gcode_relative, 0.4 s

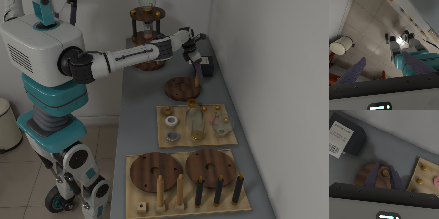R 692 -306 103, 30 -17 -94, -49 -87 0, 34. L 284 250 345, -26 0 -97, 0 -100 0, 128. Base. Camera -470 -1097 984, 58 52 -63, 67 -74 0

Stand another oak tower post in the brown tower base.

T1 G91 G1 X0.2 Y-0.1 Z67.3
